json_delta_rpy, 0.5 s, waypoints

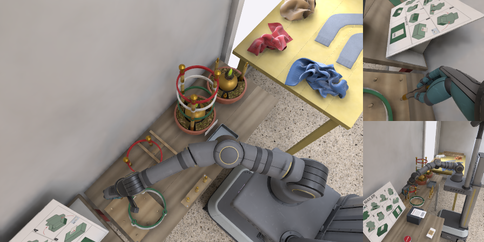R 524 451 109, 0 0 -100, 72 70 0, 9, tips 13 28 104, 20 49 105, 6 50 105. Base. Camera 255 350 1106, 27 -28 -92, -75 -66 -2

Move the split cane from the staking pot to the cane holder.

{"arm": {"position": {"x": 0.2, "y": -1.0, "z": -5.0}, "rotation": {"roll": 0.1, "pitch": -0.1, "yaw": -0.1}, "grip": 0.00, "thumb": {"thumb_x": 0.1, "thumb_y": 5.6, "thumb_z": -1.3}, "index": {"index_x": -0.3, "index_y": -3.5, "index_z": -0.8}, "middle": {"middle_x": -0.3, "middle_y": -2.5, "middle_z": -0.8}}, "base": {"forward": 0.2, "left": 0.2, "turn_left": 0.0}}
